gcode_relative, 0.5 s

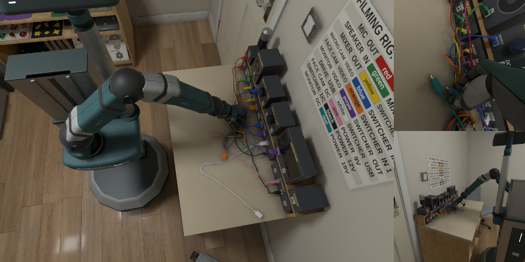R 21 642 19, 30 16 -94, -47 88 0, 7, tips 15 31 125, 15 62 126, 6 43 74. Base. Camera 427 352 996, -37 10 -92, 17 98 4

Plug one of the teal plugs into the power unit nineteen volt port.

G91 G1 X0.0 Y0.0 Z0.0 A0.0 B0.0 C0.0 S0.0
M100 (thumb) 0.0 4.6 0.0
M100 (index) 1.5 -6.1 0.1
